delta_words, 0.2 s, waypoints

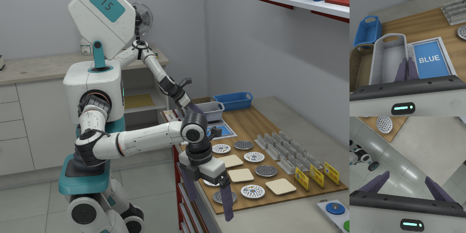R 55 669 958, 13 98 12, 68 0 -74, 128. L 90 769 1870, 64 74 21, 22 10 -97, 8. Base. Camera 1665, -3 38 92, 100 7 0

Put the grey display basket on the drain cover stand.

R right 0 L down 9 tipaway 0 close 8 B500500500
